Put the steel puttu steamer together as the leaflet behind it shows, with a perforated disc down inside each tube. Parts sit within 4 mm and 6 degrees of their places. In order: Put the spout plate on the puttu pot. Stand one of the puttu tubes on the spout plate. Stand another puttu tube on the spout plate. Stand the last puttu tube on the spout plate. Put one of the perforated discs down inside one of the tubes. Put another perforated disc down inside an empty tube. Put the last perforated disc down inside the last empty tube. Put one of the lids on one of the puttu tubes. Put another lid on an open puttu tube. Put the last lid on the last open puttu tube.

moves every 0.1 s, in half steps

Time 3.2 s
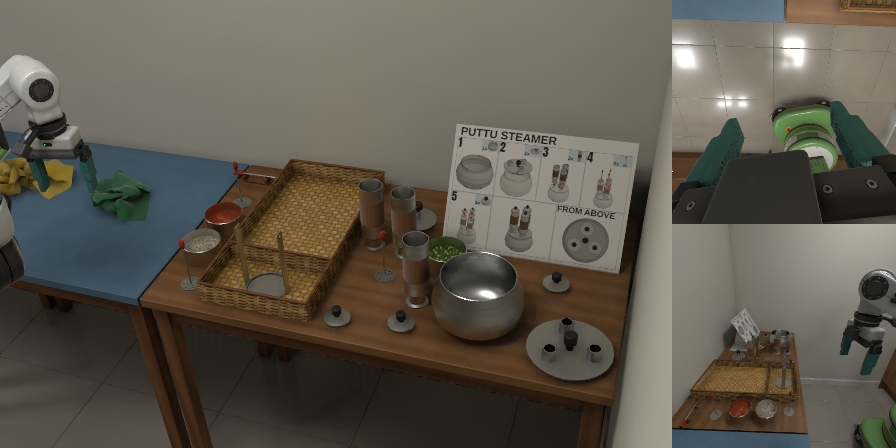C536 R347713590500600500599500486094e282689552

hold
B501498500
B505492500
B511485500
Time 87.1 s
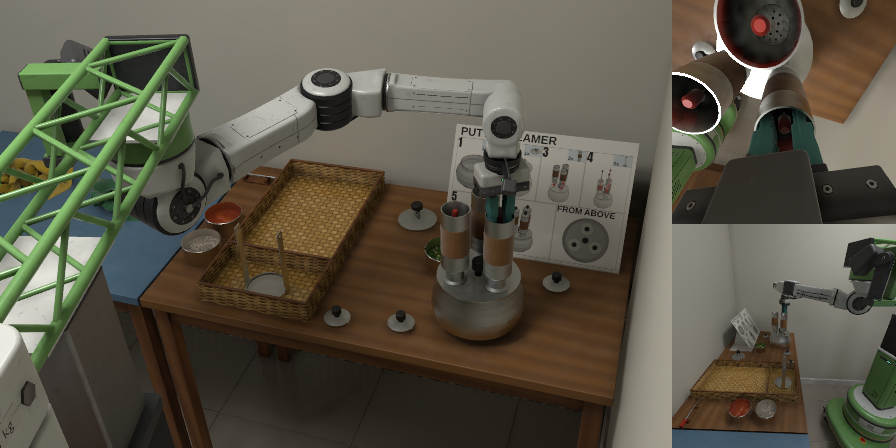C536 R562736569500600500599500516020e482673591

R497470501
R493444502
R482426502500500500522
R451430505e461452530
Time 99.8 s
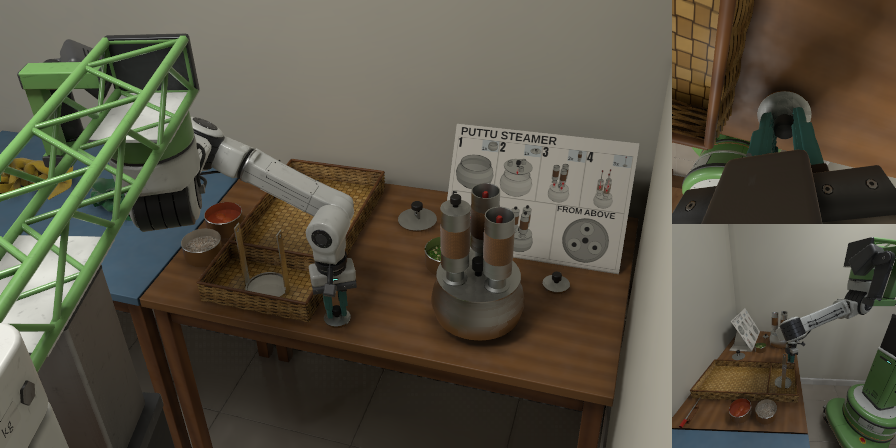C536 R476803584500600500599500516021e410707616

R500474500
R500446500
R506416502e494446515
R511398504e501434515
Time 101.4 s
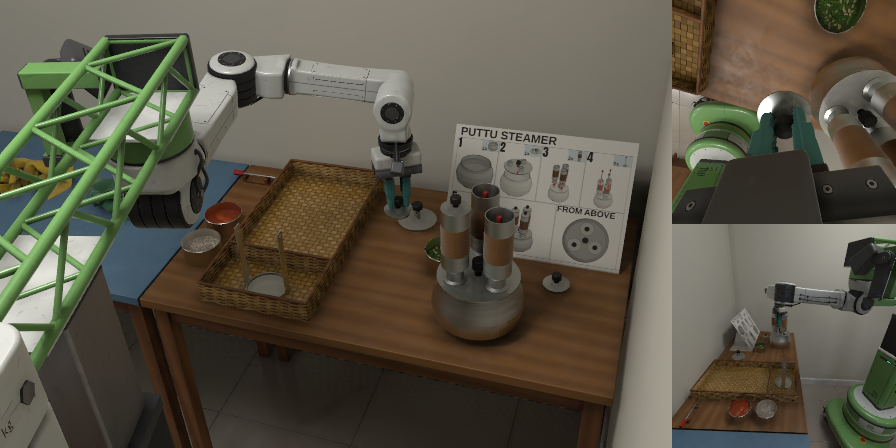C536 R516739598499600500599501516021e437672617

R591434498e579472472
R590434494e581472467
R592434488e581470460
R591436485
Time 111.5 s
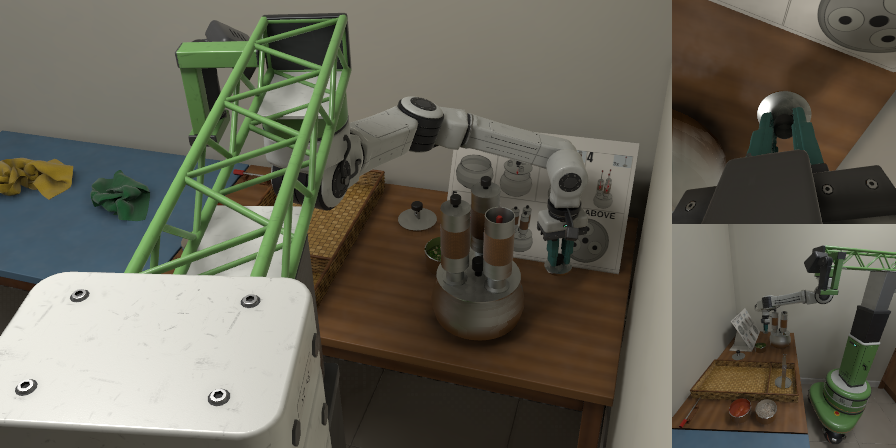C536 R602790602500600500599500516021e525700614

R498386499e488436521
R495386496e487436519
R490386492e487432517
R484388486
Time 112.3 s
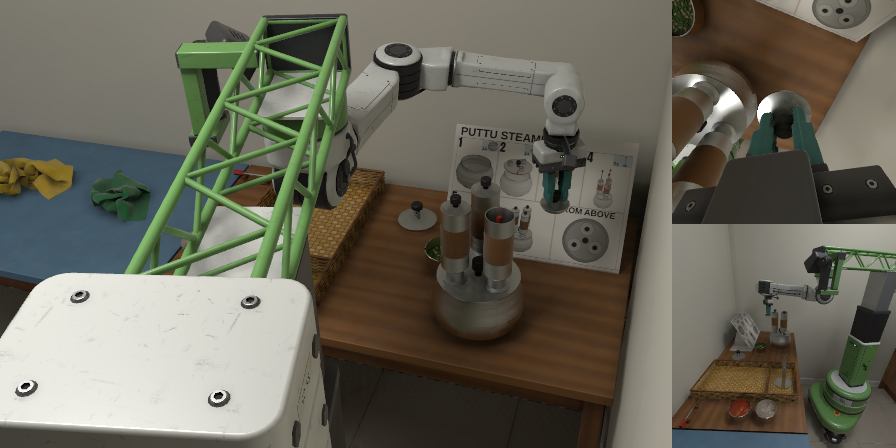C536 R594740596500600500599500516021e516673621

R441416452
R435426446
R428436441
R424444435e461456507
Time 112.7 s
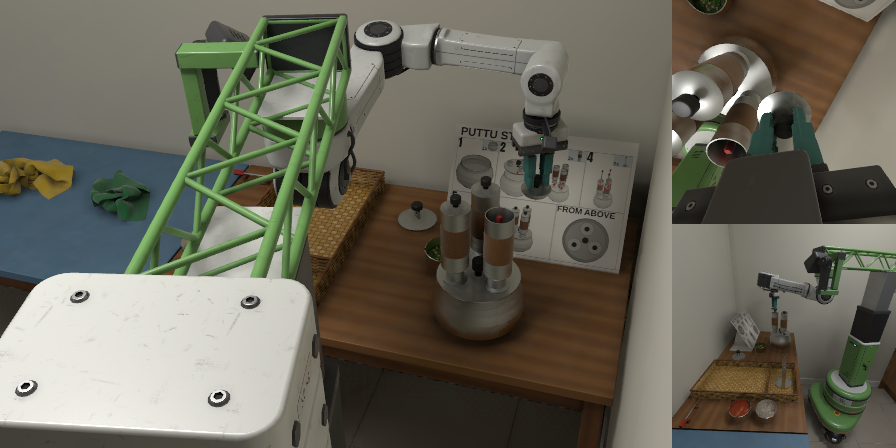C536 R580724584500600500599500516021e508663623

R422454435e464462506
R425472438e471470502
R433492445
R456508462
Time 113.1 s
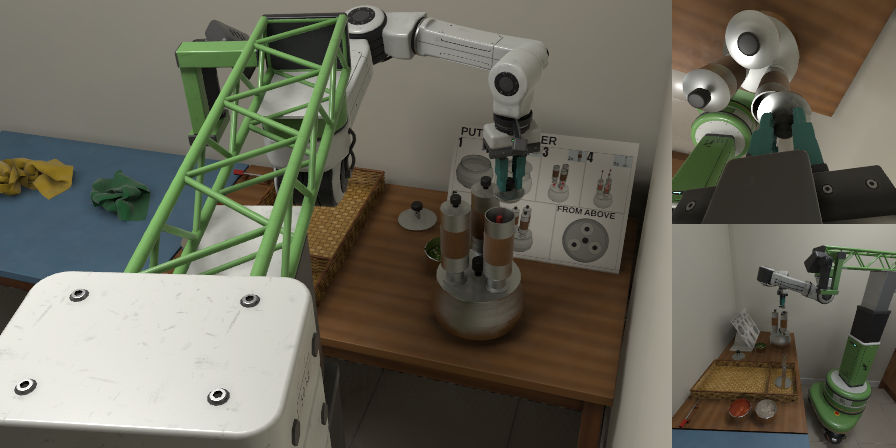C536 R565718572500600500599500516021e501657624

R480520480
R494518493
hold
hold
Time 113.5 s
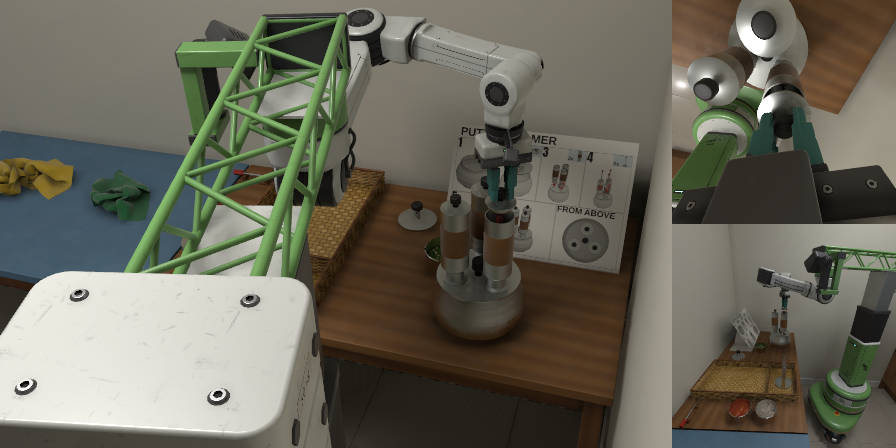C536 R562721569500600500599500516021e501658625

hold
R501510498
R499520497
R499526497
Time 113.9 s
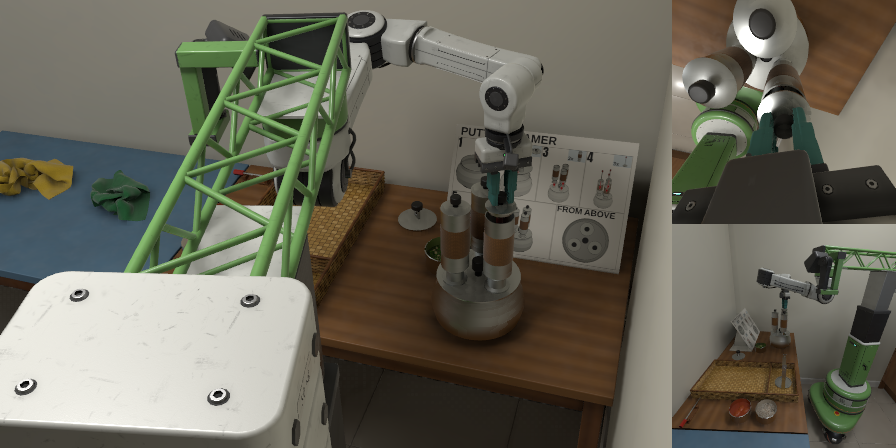C536 R562723569500600500599500516021e501659625

R500526500
R500524500
R500518500
R500510500
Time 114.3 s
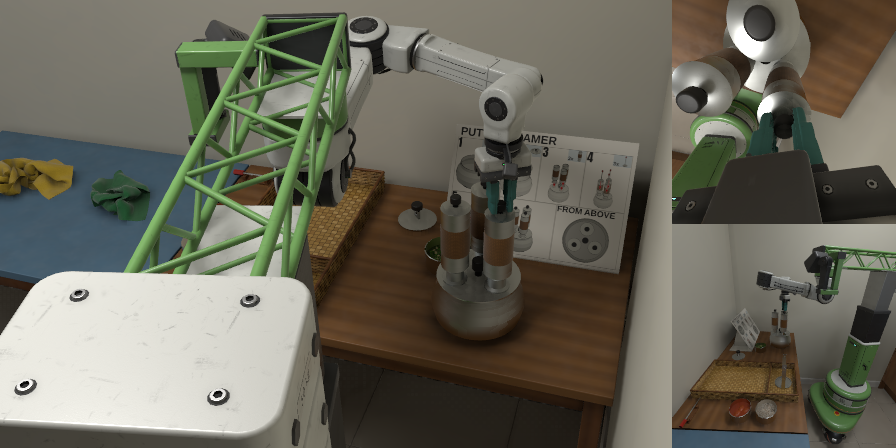C536 R562728569500600500599500516021e502663625

hold
hold
R500500500500500500513
hold
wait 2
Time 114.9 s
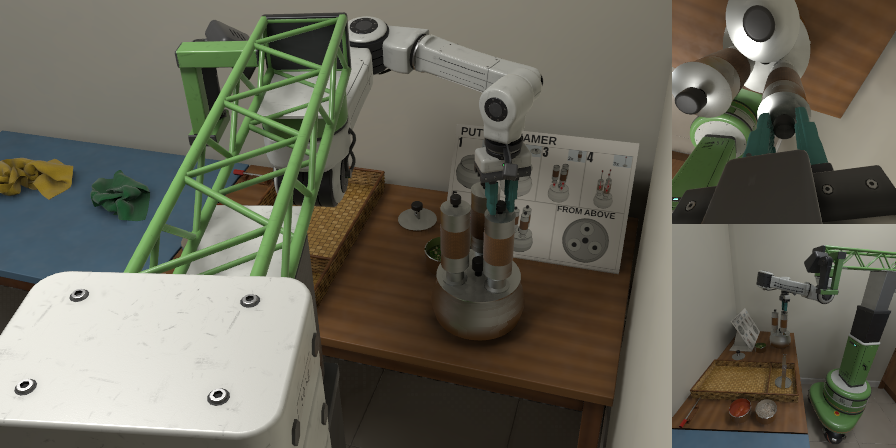C536 R562728569500600500599500516030e502663625

R500498500
hold
hold
R500498500
R501490498
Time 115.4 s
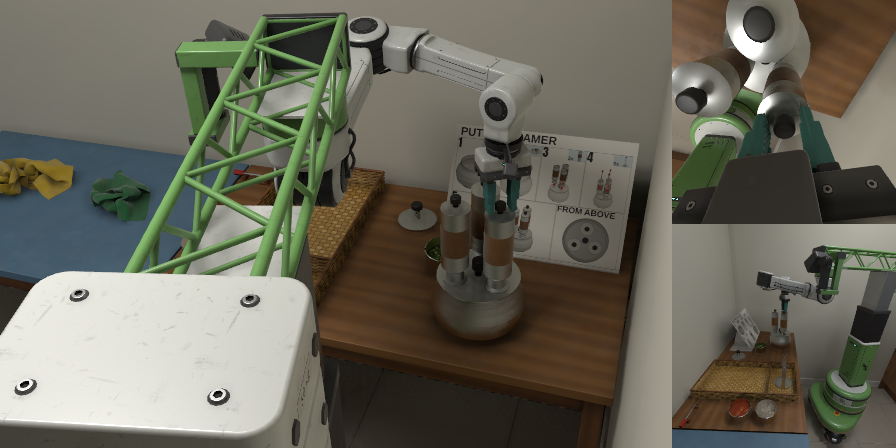C536 R562728569500600500599500516034e502663625

R501480498
R499464497500500500540
R500442496500500500540e494462493
R500426483500500500540
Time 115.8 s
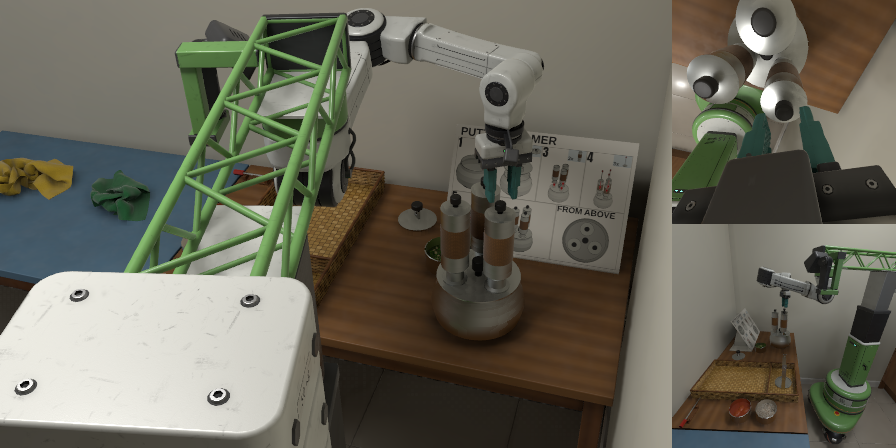C536 R562718569500600500599500516034e501658624

R502420460500500500540
R503434435500500500540
R504456416500500500540
R502478413500500500540e561468463
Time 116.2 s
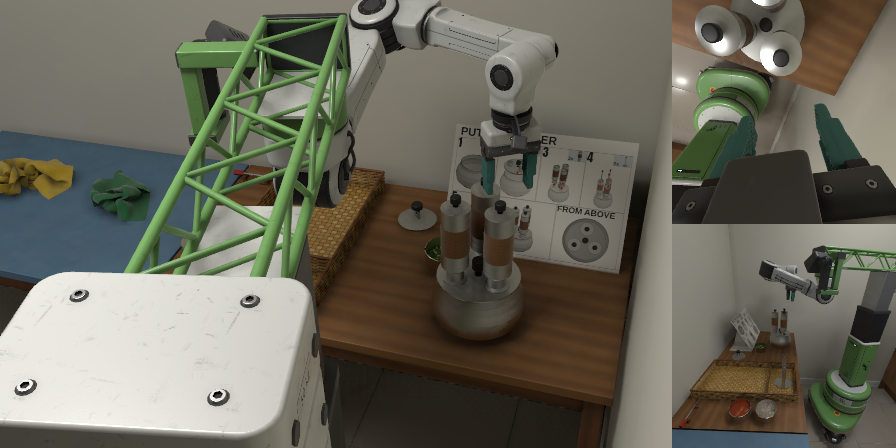C536 R563706554500600500599500516068e509649619

R504490420
R502498437
R502500456
R501500475
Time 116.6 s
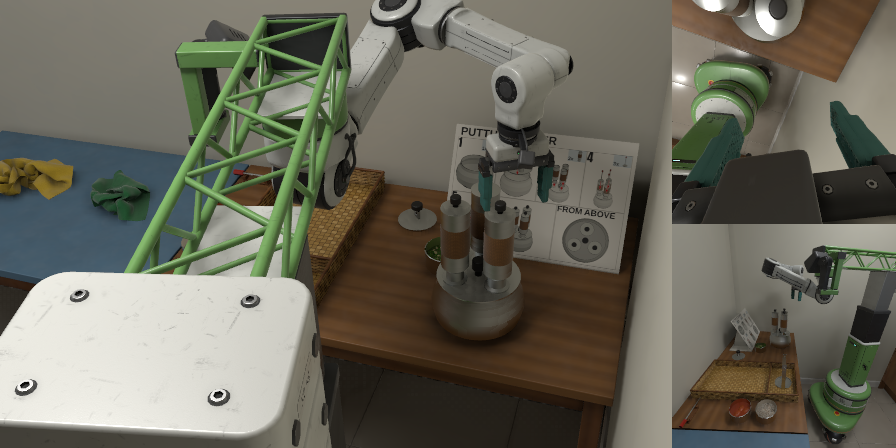C536 R563706542500600500599500516094e519645613

hold
hold
hold
hold
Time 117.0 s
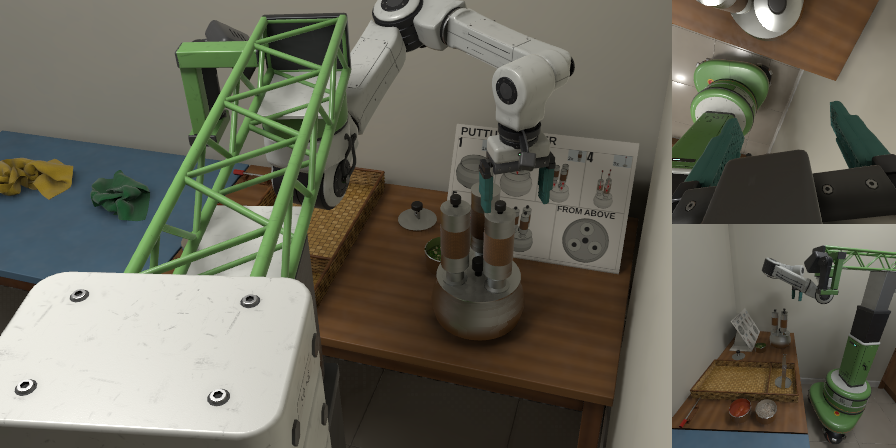C536 R563706542500600500599500516094e520645612

hold
hold
hold
hold
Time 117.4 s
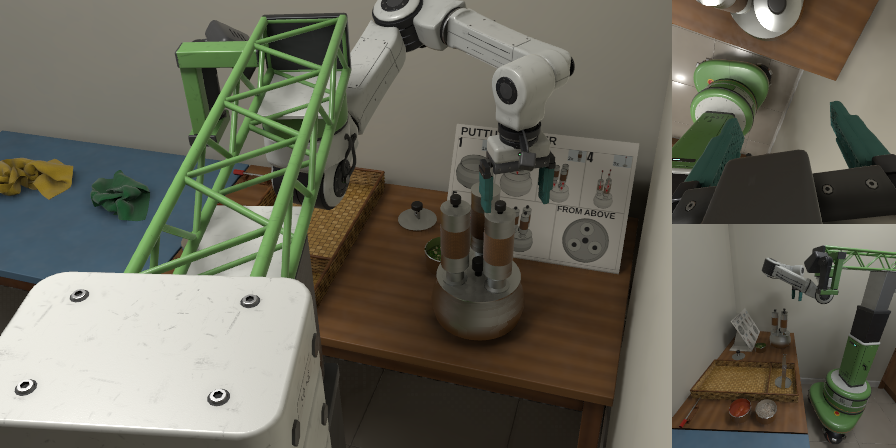C536 R563706542500600500599500516094e520645612

done
